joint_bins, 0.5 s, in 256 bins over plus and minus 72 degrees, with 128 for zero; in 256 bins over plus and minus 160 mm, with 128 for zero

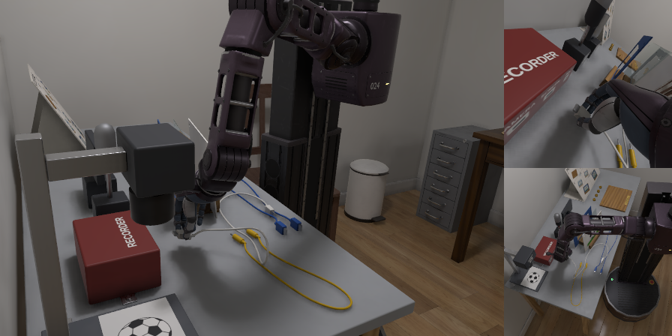R joints -33 111 -54 93 -59 46 -6, 52 -564 52, -5 -14 -99, -97 26 1, 16, tips 13 25 104, 18 54 105, 3 54 105, -10 48 103, -23 50 92. Torso joints 693. Base. Camera 634 -969 445, -66 67 -35, 70 72 4

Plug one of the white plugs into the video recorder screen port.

128 128 128 128 128 128 128 3 128 128 128 128 128 128 128 128 128 128 128 128 128 128 128 128 128 128 128
